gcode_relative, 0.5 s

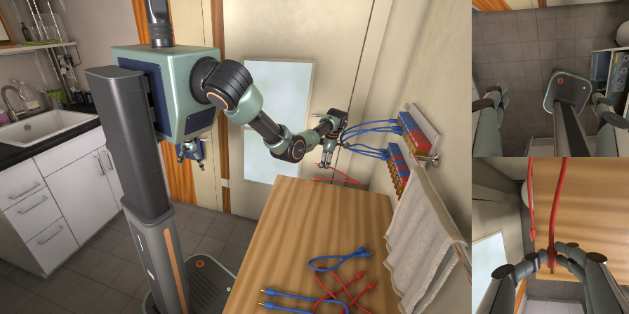R 598 -331 925, 2 7 -100, -90 -44 -5, 9, tips 0 -12 144, 12 13 146, -12 15 146. L 274 255 837, 0 0 -100, 25 -97 0, 126, tips 0 75 145, 12 -74 147, -12 -74 147. Base. Camera -367 -660 1523, 64 58 -51, 67 -75 -2

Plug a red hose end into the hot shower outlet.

T1 G91 G1 X-7.2 Y-33.1 Z109.7 A-1.4 B-11.5 C23.2 S0.0
